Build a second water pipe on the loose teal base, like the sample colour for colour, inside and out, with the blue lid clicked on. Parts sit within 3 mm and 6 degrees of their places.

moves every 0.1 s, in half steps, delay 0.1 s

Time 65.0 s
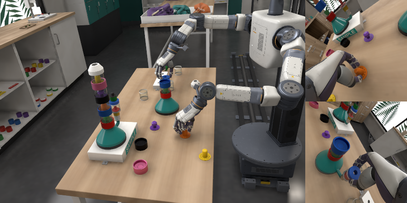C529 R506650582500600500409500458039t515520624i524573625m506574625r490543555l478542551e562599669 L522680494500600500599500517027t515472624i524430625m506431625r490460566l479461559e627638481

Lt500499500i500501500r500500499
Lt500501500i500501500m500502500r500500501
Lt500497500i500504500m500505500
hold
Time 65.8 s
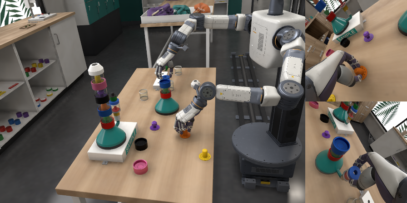C529 R506650582500600500409500458039t515520624i524573625m506574625r490543555l478542551e562599669 L522680494500600500599500517023t515473624i524437626m506434626r490460567l479461559e627638481

Lt501489498i500501499m500506498r500500497l500500498
Lt501492499i500499500m500504499l500500497
Li499501500r500500497
Lt500494498i499503499r500500497l501500497
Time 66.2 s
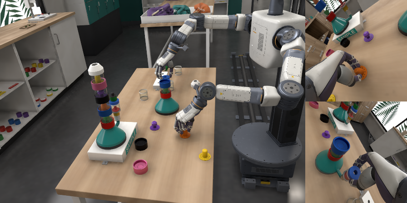C529 R506650582500600500409500458039t515520624i524573625m506574625r490543555l478542551e562599669 L522680494500600500599500517020t515471624i524436625m507435625r490460563l479461557e627638481

Lt500493498m500505498r500500497
Lr500500497l501499498
Lr500500497l500500498
Rt500513498m501493499 Lt500492498l500500498
R500504500t500518496i499491498m500491497 Lr500499498l500499498
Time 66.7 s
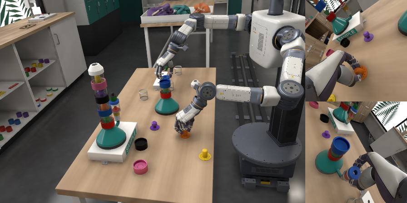C529 R506650582500600500409500458039t515520624i524573625m506574625r490543555l478542551e562599669 L522680494500600500599500517020t515471624i523436625m507436625r490460559l479460554e627638481

R500508500t501519496 Li500503499r500499498
R500512500t501520496i499490498m500489497 Ll500499499
R502516501t502520496m500490498 Lr499499499l500499499
R502520501 Lt500491498
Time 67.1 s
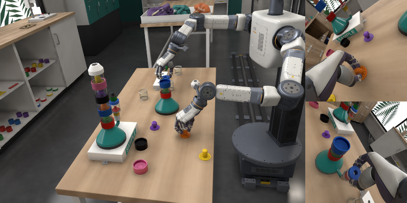C529 R506651582499600500409499458038t514520624i524572625m507574625r490543555l478542551e562600669 L522680494500600500599500517020t515471624i524436625m507436625r490460557l479459552e627638481

R500524500 Lm499505498r500499499l500499499
R499524502 Li499504499r500499499
Lm500506498r500498499
R500512500 Lt501490497m500506498
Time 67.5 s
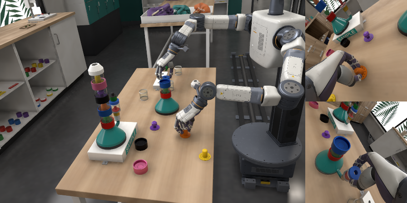C529 R506651582499600499409499458038t514520624i524572625m507574625r490543555l478542551e562600669 L522680494500600500599500517019t515470624i524437625m506436625r490458556l478458551e627638481

R500498500t502517497i499492499m500492498
R500496500t501507499i499497499m500496499
Rt500499500i500501500m500501500
Rt500497500i500503500m500503500
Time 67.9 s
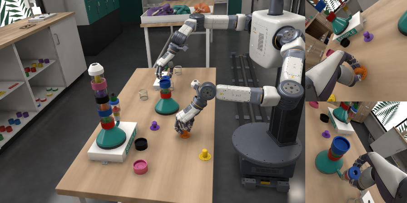C529 R506651582500600500409500458039t514519624i524573625m507574625r490543555l478542551e562600669 L522680494500600500599500517019t516470624i524437625m506436625r490457556l478458551e627638481

Rt500496500i500504500m500504500
Rt500496500i500504500m500504500
Rr500499502l500499501
Rt501499500r500498506l501498505
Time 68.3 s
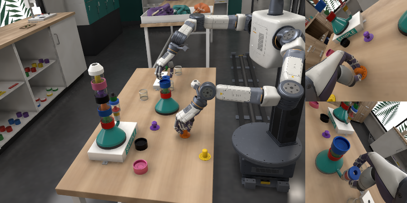C529 R506651582500600500409500458048t514515624i524578625m507579625r490543556l478542551e562600669 L522680494500600500599500517019t516470624i524437625m506436625r490457556l478458551e627638481

Ri500501500r500499504l500499504
Rr500497504l501498504
Rr500498504l500499504
Rl501499504 Lt499490498
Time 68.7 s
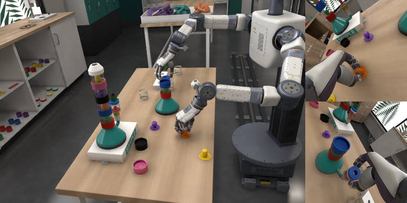C529 R506651582500600500409500458050t515514624i524579625m507579625r490539562l479539556e562600669 L522680494500600500599500517019t516470624i524437625m506436625r490457556l478458551e627638481

hold
Rr500500502
R500492500l500500501 L500492500
R499472502r500501501 L499470502
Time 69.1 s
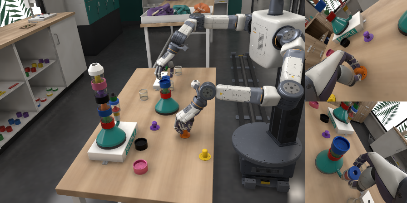C529 R506650582500600500409500458050t515514624i524579625m507579625r490539565l479539559e562599669 L522680494500600500599500517019t515470624i523437625m506436625r490457556l478458551e627637481

R496458512t500494500i500507500m500506500r500501501 L496442512
R490462538 L492418529
R486484567i500505500 L486406551
R490514591 L481406569
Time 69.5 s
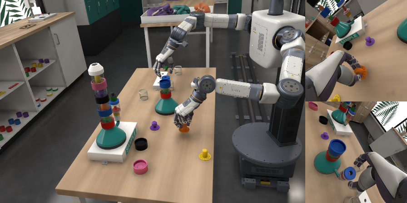C529 R505644587500600500409500458060t515509624i524585625m507585625r490540566l479539560e563597675 L521668497500600500599500517019t515470624i523437625m506436625r490457556l478458551e623634482

R502540597 L477410576
R518562594 L476416584
R528574581 L474422588
R532580565 L473428594e431470544
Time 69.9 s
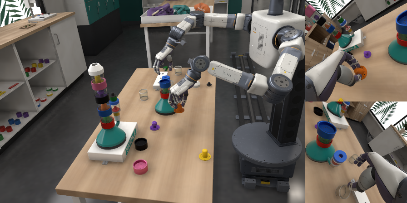C529 R506653605500600500409499458062t515509624i524585625m507585625r490540566l479539560e567602692 L516650513500600500599500517019t515470624i523437625m506436625r490457556l478458551e611630488

R529578546 L472434596e431466548
R519566525 L470438599
R508548511 L469446601
R504524502 L468454605
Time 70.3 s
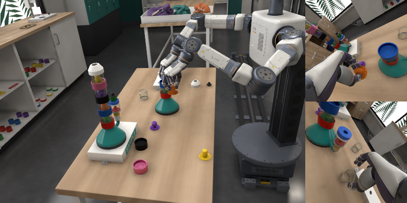C529 R511667614500600500409500458062t515509624i524585625m507585625r490540566l479539560e569608699 L511637532500600500599500517019t515470624i523437625m506436625r490457556l478458551e598623499

R502508501 L468466603
L469482597
L477502578
L486522545
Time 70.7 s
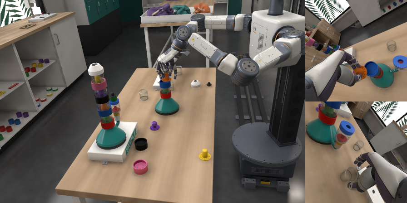C529 R511669614500600500409500458062t515509624i524585625m507585625r490540566l479539560e569608699 L504631554500600500599500517019t515470624i523437625m506436625r490457556l478458551e588620512

L494530517
L499520502
hold
hold
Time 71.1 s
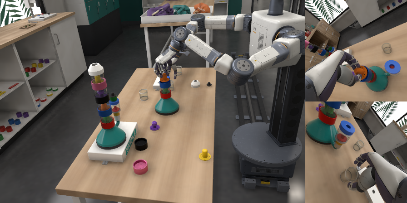C529 R511669614500600500409500458062t515509624i524585625m507585625r490540566l479539560e569608699 L504635556500600500599500517019t515470624i523437625m506436625r490457556l478458551e587622513

L500500500
Rt500501500i500499500
R498502499m500499500 L500504500
R500506500t500502500i500498500m500498500 L500506500
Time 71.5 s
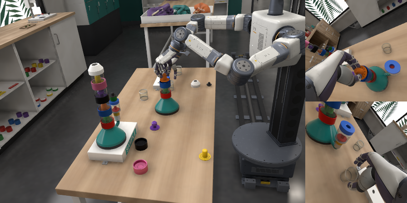C529 R511669614500600500409500458061t515509624i524585625m507585625r490540566l479539560e569608699 L504636556500600500599500517019t515470624i523437625m506436625r490457556l478458551e587622513

R500510500t501505500i500497500r500500499 L500508500
R500512500t500502500m500498500r499500500 L501508498
R500512500t500503500i500498500m499498500r500500499 L501508498
R500514500t500501500m500498500r500500501 L500508500t501489497
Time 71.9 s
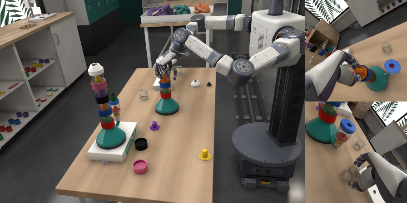C529 R511671614500600500409500458055t515512624i524582625m507583625r490540566l479539560e569609699 L504637556500600500599500517019t515470624i523437625m506436625r490457556l478458551e588623513

R500514500t500504500i500498500m500498500r501500500 L500508500
R500512500t500501500m500498500r500500501 L500508500
R500512500t500504500i500498500m500498500r500500499 L500508500e503498495
R500512500t500501500m500498500r499500500 L500508500
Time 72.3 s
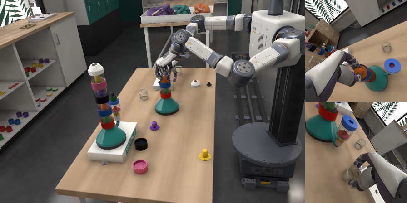C529 R511674614500600500409500458050t515515624i524580625m506580625r490540566l479539560e569611699 L504639556500600500599500517019t515470624i523437625m506436625r490457556l478458551e588624513

R500514500t500504499i500498500m500498499l500500499 L500506500
R500512500t500499500i500499500m500499500l500501500 L500508500
R500510500
hold
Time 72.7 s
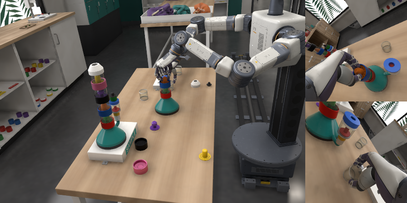C529 R511676614500600500409500458048t515516624i524579625m506579625r490540566l478539559e569612698 L504640556500600500599500517019t515470624i524437625m506436625r490457556l478458551e588624512

Rl501500500 L500502500
Rt500503500i500497500m500496500 Lt500491497i500503499
Rt500505500i500495500m500495500 Lt500496499i500501500m500502499
Rt500505500m500495500 Lt500501500i500499500m500499500
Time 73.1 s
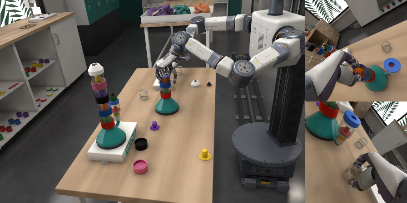C529 R511676614500600500409500458045t515516625i524576625m506576626r490540566l479539559e569612698 L504640556500600500599500517021t515471624i524436625m506435625r490457556l478458551e588624512

Rt500501500i499500500m500499500 Lt500503500i500497500m500497500
Rt500506499i500499500m500498499r500500499l500500499 Lt500504500i500496500m500496500
Rt501511498i500496499m500496498r501500497l500500497
Rt501513498i500495499m500494498 Lt500503500r500501502l500501501
Rt501511498r500500497l501500497 Lr500503503l501503503
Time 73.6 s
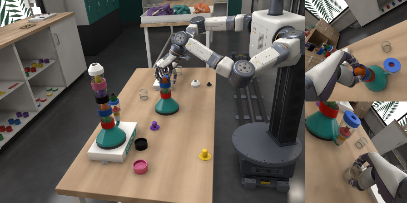C529 R511676614500600500409500458043t515518624i524576625m506576625r490540563l479539557e569612698 L504640556500600500599500517028t515474624i524432625m506431625r490457556l478458551e588624512

Ri499494500m500493499r500500497l501501498 Li500499500r500502506l500501504
Rr500500497l501501498 Lr500501504l500501503
Rr500500497l500500498 Ll500499504
Lr500500502l501501504
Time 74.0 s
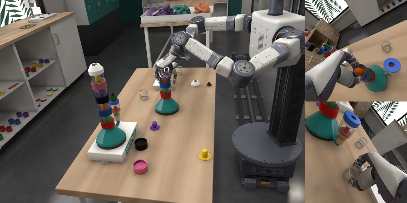C529 R511676614500600500409500458043t515518624i524575626m507576625r490540560l479540555e569612698 L504640556500600500599500517030t515476624i524431625m506431625r490460562l478460555e588624512

Rt500512499r500501497l500500498 Lr500500502l501501504
Lr500500502
R500492500 L500492500r500500502
R501472498t501512498r499501499l500501499 L500470500r500500502
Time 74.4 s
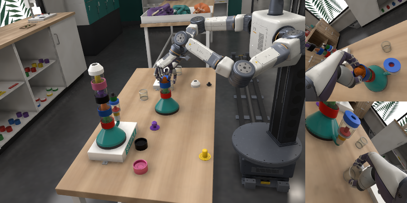C529 R511676614500600500409500458043t515517625i524575626m507576625r491541557l479540552e569612698 L504640556500600500599500517030t515476624i524431625m506431625r490460564l479461559e588624512

R500446496 L498456495
R500420491 L499460479
R499404484r500501499l500501499 L501480453498496499500
R499398470500502500500e495444479 L501504422500492500500
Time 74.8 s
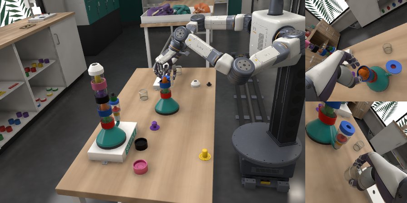C529 R511664613500600500409500459043t515518624i524575626m507576626r490542557l478541552e569605698 L504633554500600500599500517030t515476624i524431625m506431625r490460566l479461560e588620511

R497402461 L502524403500490500500
R495402448 L506540395500490500500
R493408438 L507546401500490500500
R492416431 L508552403500488500500e544520453
